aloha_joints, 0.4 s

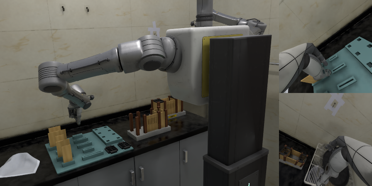R joints 58 88 -34 86 -99 76 -158, 634 -479 533, 0 0 -100, 99 -14 0, 104, tips 9 -10 133, 25 112 135, 7 113 135, -11 113 131. L joints 52 67 -83 96 33 -38 74, 690 378 159, 1 0 -100, -100 -1 -1, 6, tips 16 -35 135, 17 -66 136, 7 -47 80, -11 -43 71. Torso joints 797. Base. Camera -608 692 647, 84 -48 -25, -51 -86 -5
[0.916, 1.173, -1.449, 1.676, 0.574, -0.659, 1.292, 0.06, 0.016, -0.035, 0.135, 0.017, -0.066, 0.136, 0.007, -0.047, 0.080, -0.011, -0.043, 0.071, 1.011, 1.532, -0.588, 1.508, -1.724, 1.333, -2.755, 1.00, 0.009, -0.010, 0.133, 0.025, 0.112, 0.135, 0.007, 0.113, 0.135, -0.011, 0.113, 0.131, 0.797, 0.000, 0.000, 0.000]

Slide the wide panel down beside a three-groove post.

[1.004, 1.185, -1.575, 1.403, 0.903, -0.420, 0.977, 0.05, 0.016, -0.035, 0.134, 0.016, -0.067, 0.135, 0.007, -0.048, 0.080, -0.011, -0.043, 0.071, 1.012, 1.531, -0.588, 1.507, -1.724, 1.334, -2.756, 1.00, 0.009, -0.010, 0.133, 0.025, 0.112, 0.135, 0.007, 0.113, 0.135, -0.011, 0.113, 0.131, 0.796, 0.000, 0.000, 0.000]
